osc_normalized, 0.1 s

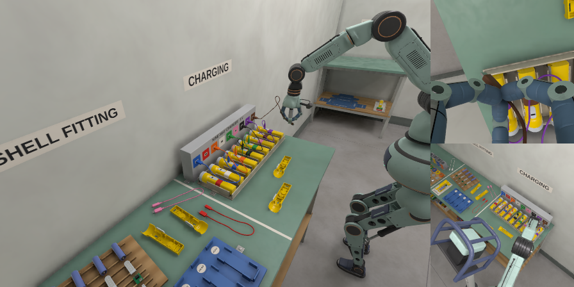R 510 152 137, 0 0 -100, 68 74 0, 1, tips 0 -9 129, 8 2 133, -8 2 133. Base. Camera 185 1211 679, 52 -67 -53, -81 -59 -4

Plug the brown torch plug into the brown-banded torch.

[0.086, 0.042, -0.004, 0.063, -0.026, 0.173, 1.00, 0.000, 0.000, 0.000, 0.000, 0.000, 0.000, 0.000, 0.000, 0.000, 0.000, 0.000, 0.000]
